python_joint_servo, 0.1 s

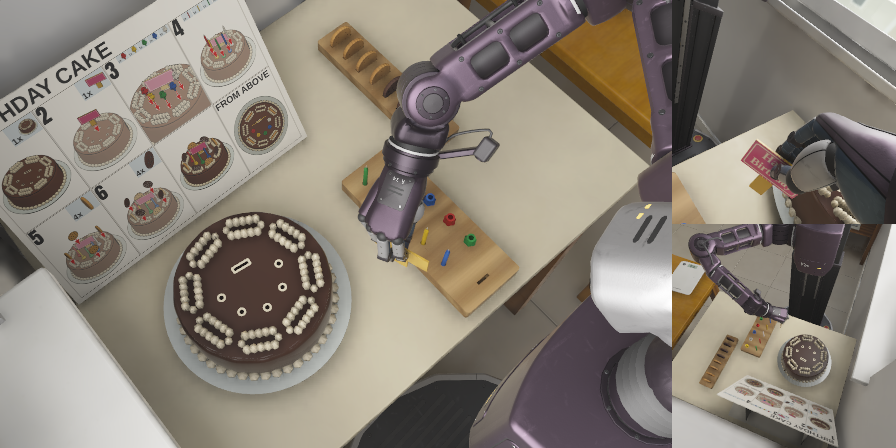R joints 99 51 -123 122 127 -41 -60, 317 -75 152, -18 6 -98, -25 96 10, 0, tips 13 36 103, 19 45 105, 5 44 105, -9 35 47, -19 35 42. Torso joints 652. Base. Camera 140 213 991, 28 -28 -92, -72 -70 -1
arm.servo_j([1.730, 0.889, -2.149, 2.134, 2.219, -0.708, -1.049])
arm.gripper.move(0.000)
arm.move_thumb(0.013, 0.036, 0.103)
arm.move_index(0.019, 0.045, 0.105)
arm.move_middle(0.005, 0.044, 0.105)
arm.move_ring(-0.009, 0.035, 0.047)
arm.move_little(-0.019, 0.035, 0.042)
torso.move(0.652)
base.move(0.000, 0.000, 0.000)

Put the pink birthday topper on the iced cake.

arm.servo_j([1.825, 0.885, -2.244, 2.205, 2.086, -0.477, -0.705])
arm.move_thumb(0.019, 0.071, 0.079)
arm.move_index(0.015, 0.026, 0.094)
arm.move_middle(0.003, 0.025, 0.092)
arm.move_little(-0.018, 0.035, 0.043)
